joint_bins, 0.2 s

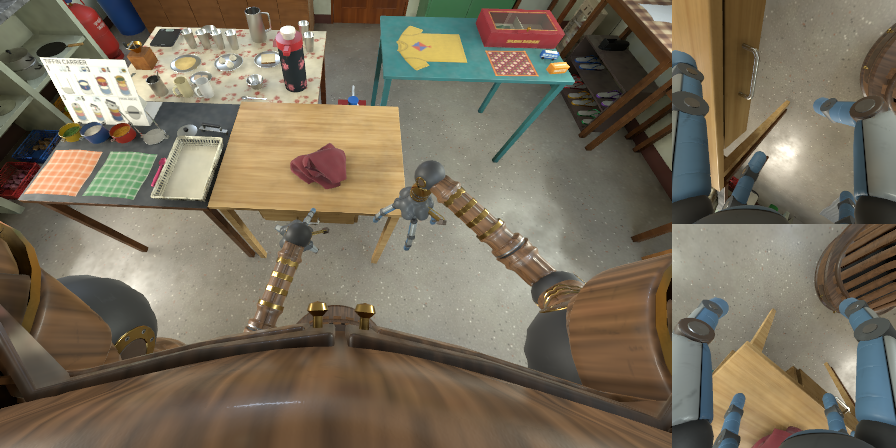R joints 72 43 -104 112 42 -96 -46, 533 -246 231, 0 0 -100, 0 100 0, 195, tips 0 -110 179, 109 0 179, 0 109 179, -109 0 179. L joints -6 -17 -11 112 -20 -80 80, 482 185 127, 33 20 -92, -39 -86 -33, 103, tips 0 68 179, 141 0 162, 0 -54 179, -145 0 158. Torso joints 538. Base. Camera 96 1 1077, 44 2 -90, 4 -100 0

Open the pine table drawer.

128 128 128 128 128 128 128 255 128 128 128 128 128 128 128 128 128 128 128 128 124 125 127 125 118 141 125 106 128 122 128 128 128 128 128 135 128 128 128 128 128 128 128 128
